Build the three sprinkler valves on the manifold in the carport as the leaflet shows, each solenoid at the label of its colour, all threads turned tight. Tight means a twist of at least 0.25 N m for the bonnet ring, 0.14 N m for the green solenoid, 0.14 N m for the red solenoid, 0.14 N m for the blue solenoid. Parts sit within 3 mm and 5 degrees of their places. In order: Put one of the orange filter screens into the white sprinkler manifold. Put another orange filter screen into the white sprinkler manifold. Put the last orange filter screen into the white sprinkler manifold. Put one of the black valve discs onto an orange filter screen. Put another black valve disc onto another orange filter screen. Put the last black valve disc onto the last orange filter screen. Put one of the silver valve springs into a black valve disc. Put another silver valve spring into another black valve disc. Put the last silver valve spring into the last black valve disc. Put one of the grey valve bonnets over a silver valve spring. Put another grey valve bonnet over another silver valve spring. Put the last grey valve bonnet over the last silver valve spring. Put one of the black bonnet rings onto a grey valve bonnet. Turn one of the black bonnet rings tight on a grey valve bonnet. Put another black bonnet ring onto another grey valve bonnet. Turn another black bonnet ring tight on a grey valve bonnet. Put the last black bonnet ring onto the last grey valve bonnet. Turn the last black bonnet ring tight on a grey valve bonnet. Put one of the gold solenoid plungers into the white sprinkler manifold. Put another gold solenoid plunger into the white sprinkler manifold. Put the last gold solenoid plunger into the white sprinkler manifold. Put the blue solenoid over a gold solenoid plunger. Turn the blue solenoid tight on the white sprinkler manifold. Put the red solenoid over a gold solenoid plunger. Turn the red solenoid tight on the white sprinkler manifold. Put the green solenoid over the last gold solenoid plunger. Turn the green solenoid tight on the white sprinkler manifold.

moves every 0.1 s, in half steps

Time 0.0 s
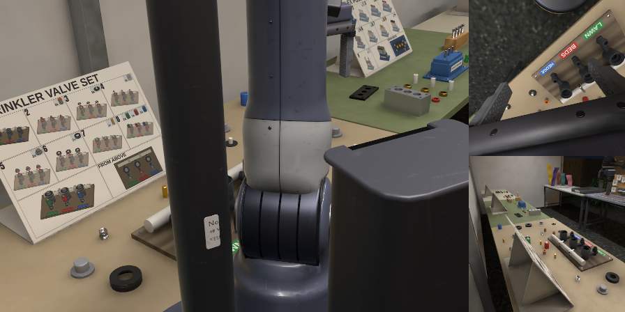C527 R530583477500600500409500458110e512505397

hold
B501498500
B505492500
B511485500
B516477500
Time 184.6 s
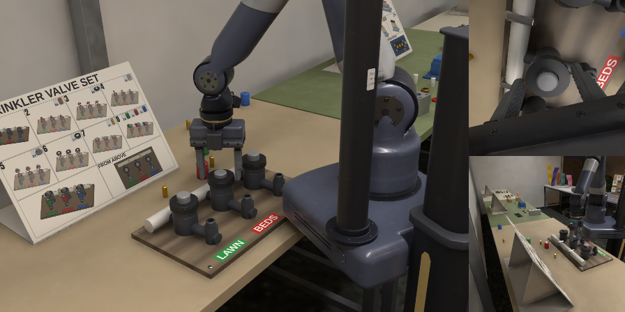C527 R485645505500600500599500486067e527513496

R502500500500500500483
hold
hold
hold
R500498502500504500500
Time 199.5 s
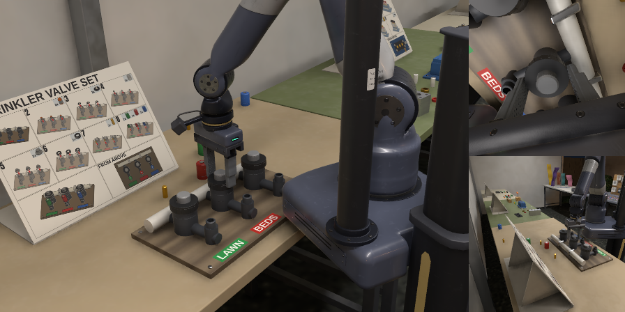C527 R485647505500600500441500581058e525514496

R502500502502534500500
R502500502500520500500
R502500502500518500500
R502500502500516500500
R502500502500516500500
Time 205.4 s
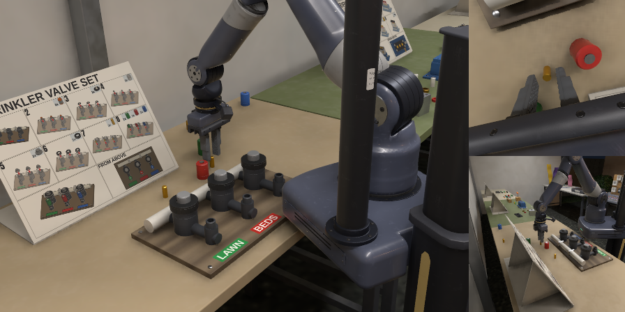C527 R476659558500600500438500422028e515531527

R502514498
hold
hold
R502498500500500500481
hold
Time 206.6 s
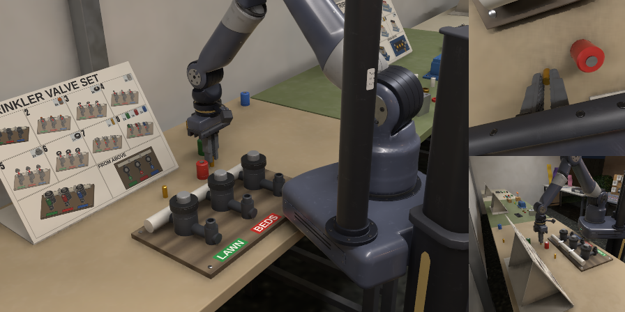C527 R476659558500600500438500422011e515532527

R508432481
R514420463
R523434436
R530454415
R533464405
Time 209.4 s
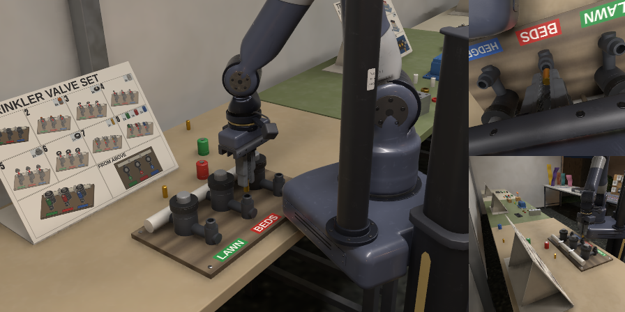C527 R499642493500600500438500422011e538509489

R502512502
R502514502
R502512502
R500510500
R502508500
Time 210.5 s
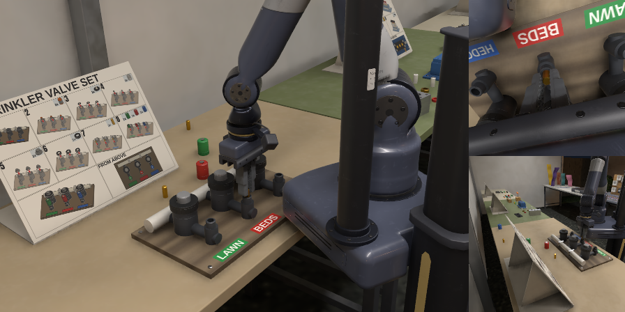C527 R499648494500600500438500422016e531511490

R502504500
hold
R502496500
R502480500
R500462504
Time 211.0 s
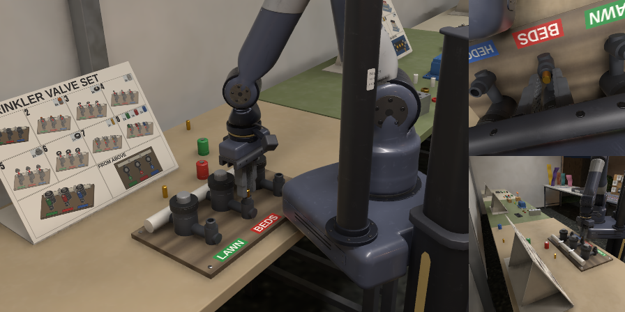C527 R499647494500600500438500422019e532511490

R482448514
R463446524500500500509
R441466538
R424488548
R418500551
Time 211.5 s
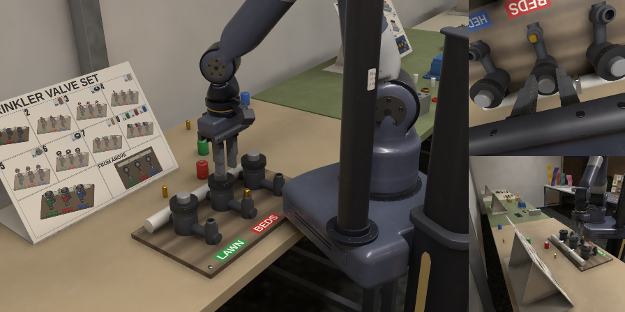C527 R486637501500600500438500422028e535510492

R420504551
R420512551
R422522550
R424534548
R429542544
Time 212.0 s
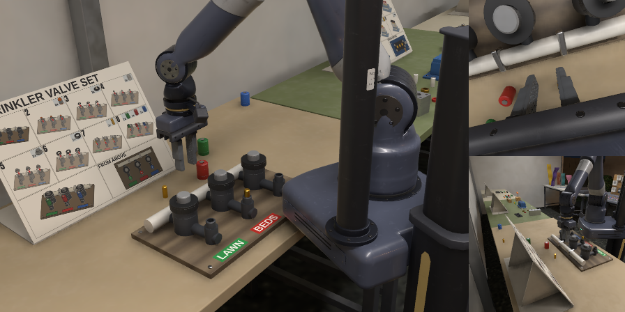C527 R463642514500600499438500422028e517520500

R435546541
R444546536
R465538524
R485528510
R498514502
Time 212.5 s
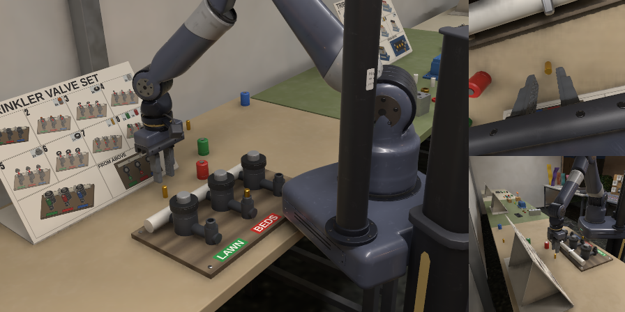C527 R451654522500600500438500422028e504531506

hold
R502498500
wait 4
R502498498
hold
hold
hold
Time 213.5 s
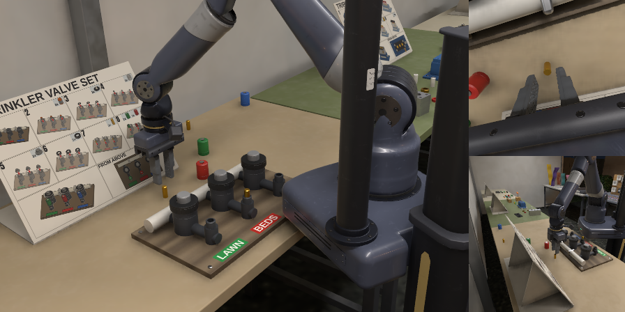C527 R451654522500600500438500422028e504531506

R502514498
R500530498
R500534500
R502526500
R502514500
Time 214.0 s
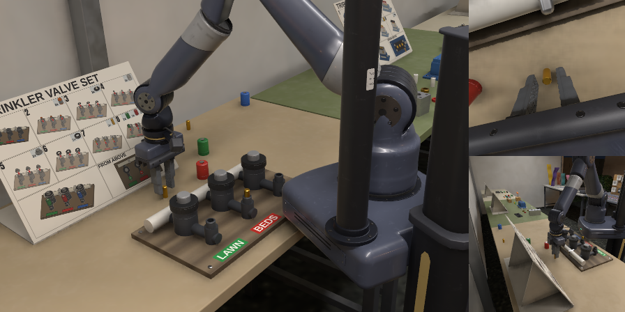C527 R450661521500600500438500422028e500535507

hold
hold
R502498500500500500481
hold
hold
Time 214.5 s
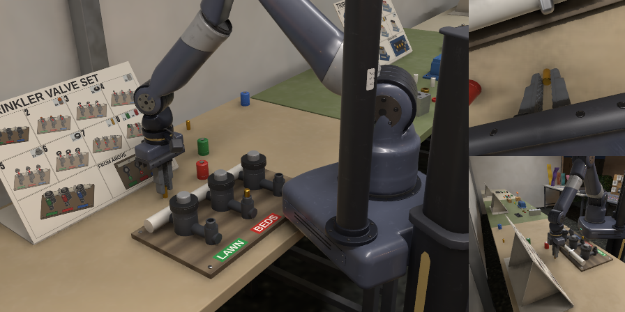C527 R450661522500600500438500422012e500535507

hold
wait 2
R502494498500500500497
R504478496
R507456493
R517436474
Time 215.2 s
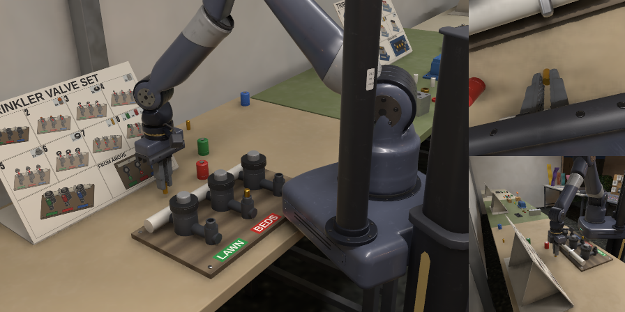C527 R451657521500600500438500422011e502532506

R530426451
R537430436
R542436426
R547444421
R550450417
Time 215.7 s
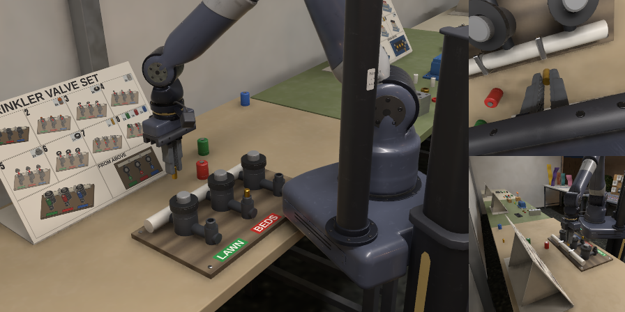C527 R461639504500600500438500422011e518518494

R552462411
R552476409
R552490409
R554502409
R547524421
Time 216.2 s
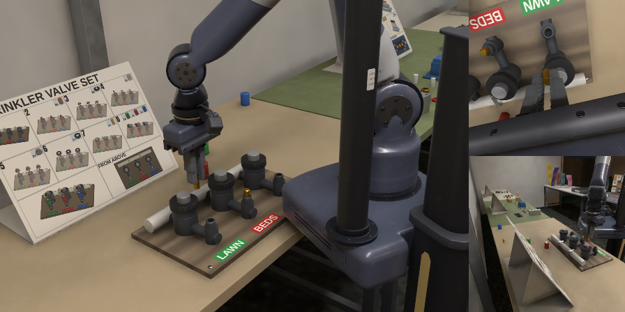C527 R476634480500600500438500422011e531511484

R535542440
R522542466
R509530489
R504516498
hold
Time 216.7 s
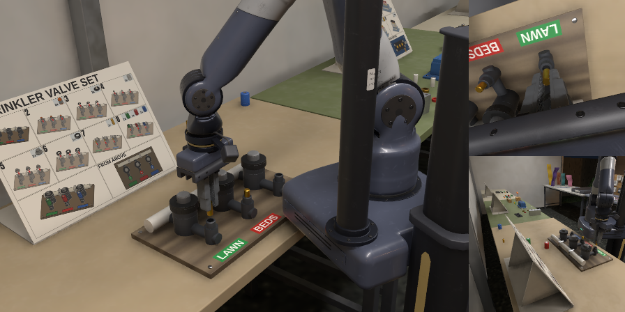C527 R481642471500600500438500422011e527513480

hold
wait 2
R500500502
hold
R500500502
hold
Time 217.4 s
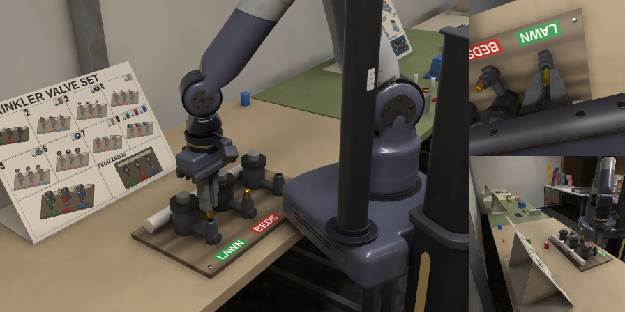C527 R480642471500600500438500422011e527513480

hold
hold
R502506502
R504512504
R502514504
R502510502
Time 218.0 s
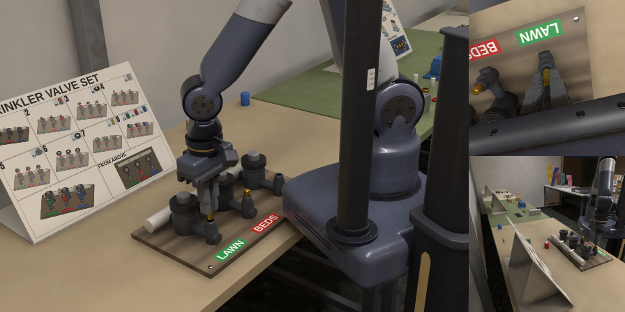C527 R480645472500600500438500422011e525514480

R502508500
R502508500
hold
hold
hold
R502510500
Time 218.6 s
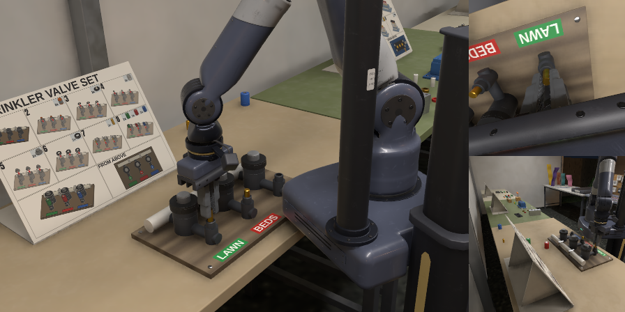C527 R481646472500600500438500422011e523515479

R502518500500500500508
R502512502
R502504502
hold
R502496500
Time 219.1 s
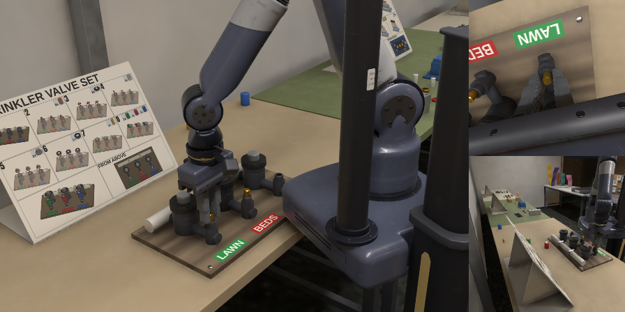C527 R481649472500600500438500422019e521516479

R502476500
R499456506
R492448533
R483450564500500500509
R476468590
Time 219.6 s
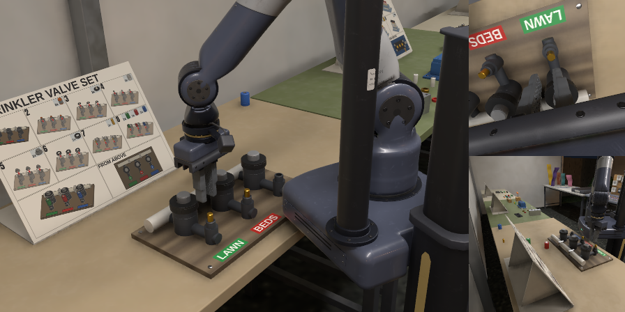C527 R478639479500600500438500422021e529512484

R473488602
R472498606
R472498608
R472498610
R472498608
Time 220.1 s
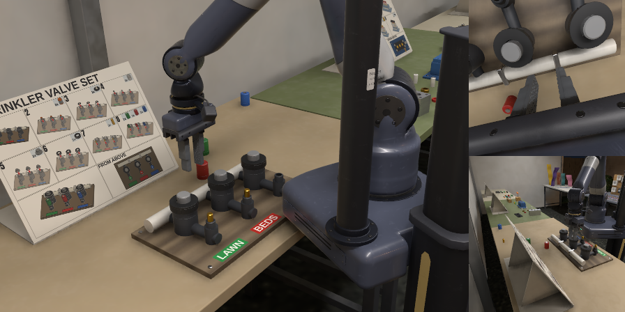C527 R469637507500600499438499422028e524515496

R472500608
R472498608
R472498606
R472498606
R472498608
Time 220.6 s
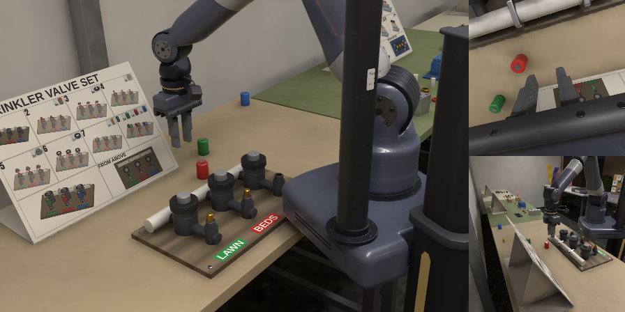C527 R460637536500600499438499422028e518521509

R472498604502500500500
R473500600
R476502592
R485512563
R492520531
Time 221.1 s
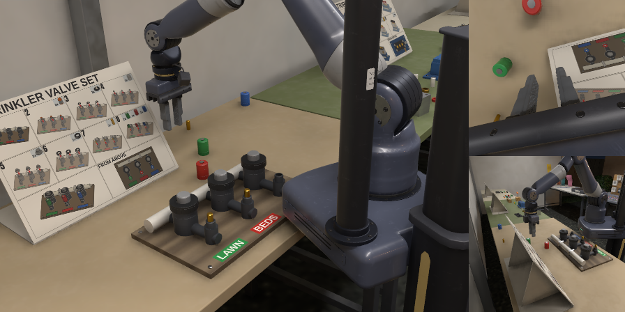C527 R453638561500600499438500422028e511531522

R499514512
hold
hold
hold
hold
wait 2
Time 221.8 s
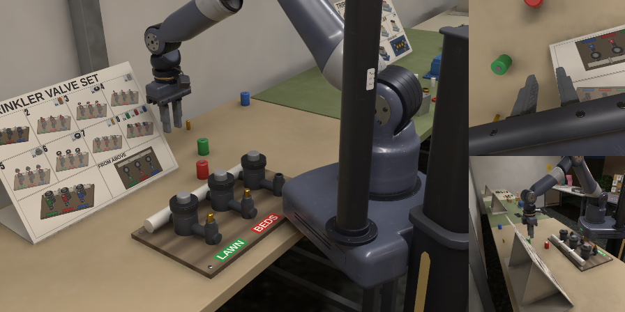C527 R452640562500600500438500422028e510533524

R504496496
hold
R502498498
hold
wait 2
B501499500
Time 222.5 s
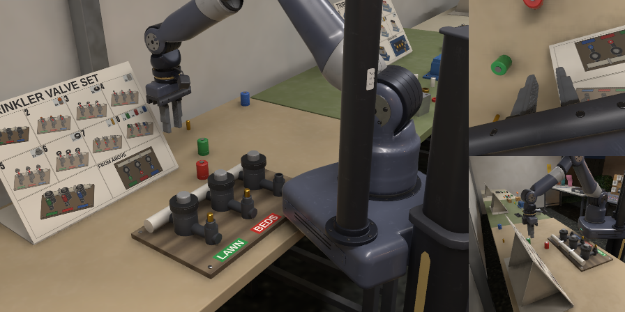C527 R452640562500600500438500422028e510533523

B502498500
B503496500
B504495500
B505495500
B505494500
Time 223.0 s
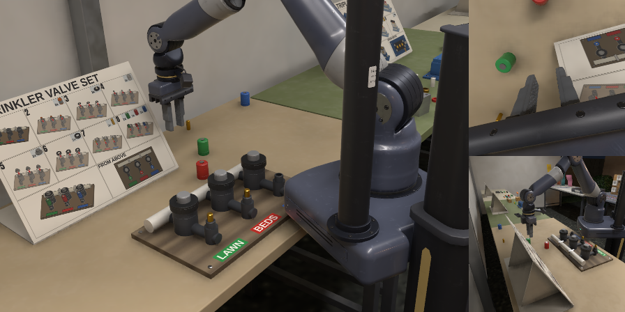C527 R454640565500600500438500422028e512533526

B505493500
B506493500
B507493500
B507492500
B507492500
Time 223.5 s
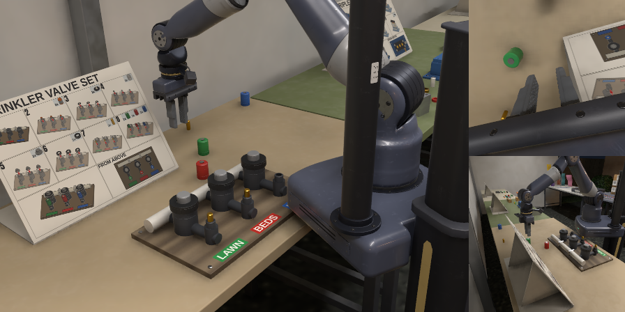C527 R456640570500600500438500422028e514533531

B507492500
B506493500
B505494500
B505495500
B505495500
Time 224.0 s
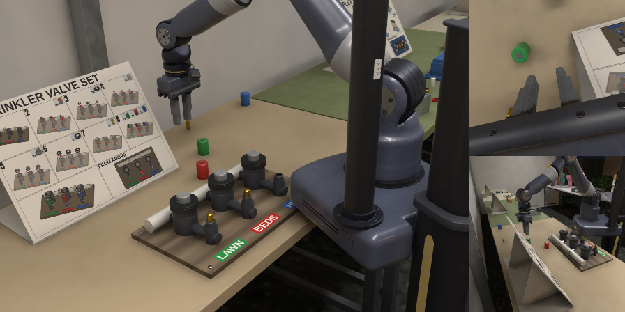C527 R458640574500600500438500422028e516533535

B504496500
B502497500
B501498500
hold
hold
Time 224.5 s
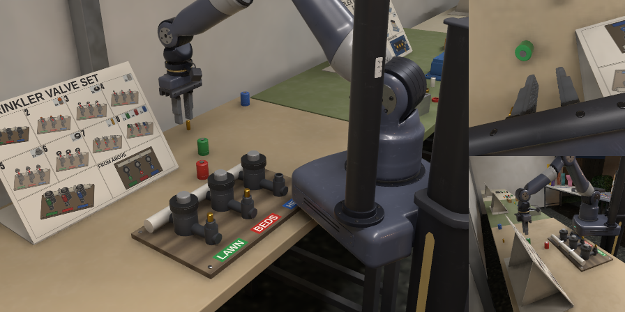C527 R458640575500600500438500422028e516533537

hold
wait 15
R502502516
R500508538
R499514562
R499518580
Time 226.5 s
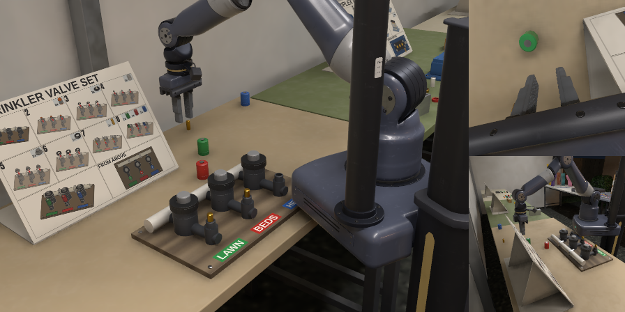C527 R458642583500600500438500422028e515537541

R498520590
R498520592
R499520595
R499522595
R498524586
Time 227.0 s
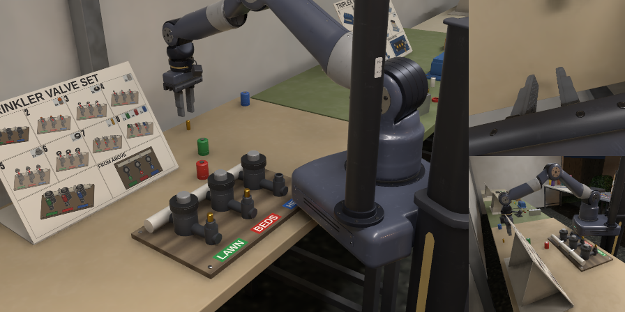C527 R456648609500600499438500422028e512554556

R498524574
R500524550
R500522522
R501512506
hold
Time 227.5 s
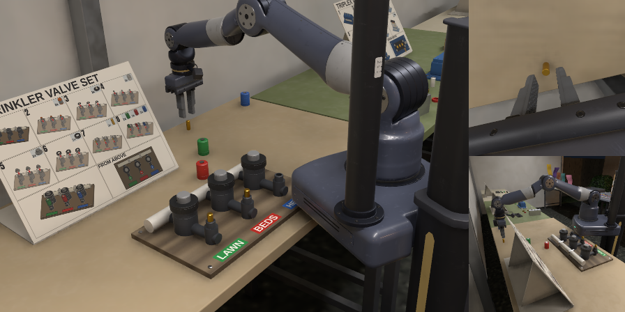C527 R455654620500600500438500422028e511568563

hold
hold
R502514500
R502530500
R502534500
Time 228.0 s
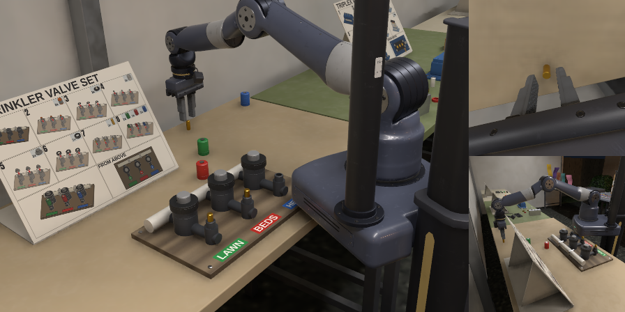C527 R455658620500600500438500422028e511570563

R502524500
R502514500
hold
R502498498
R502498498500500500481
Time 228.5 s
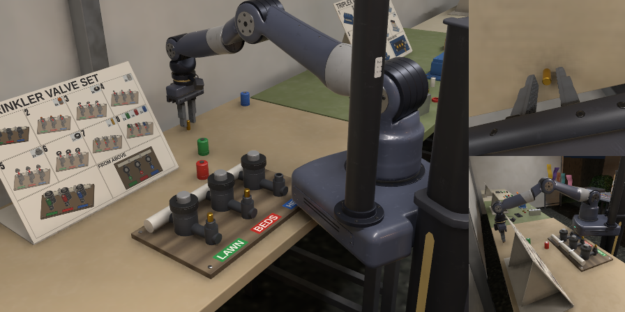C527 R455661621500600500438500422028e510572564

R502498498
hold
hold
R502494498
R504476496
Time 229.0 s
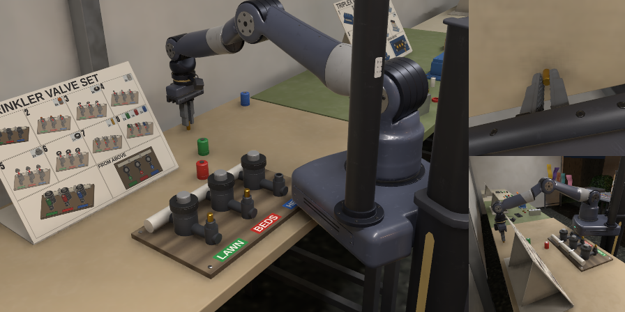C527 R455661620500600500438500422011e510572564

R509460489500500500497
R524454462
R540460432
R550464415
R552470411
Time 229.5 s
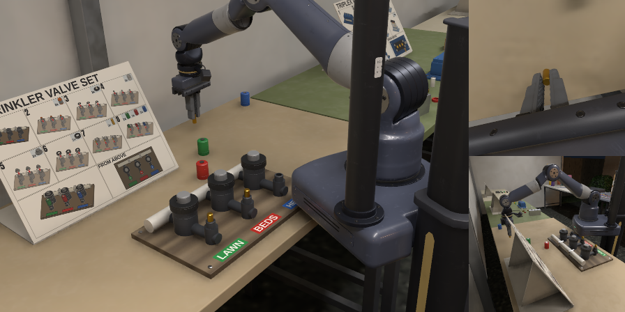C527 R462651608500600500438500422011e515551556

R553472407
R553474407
R554474409
R554474409
R552474409
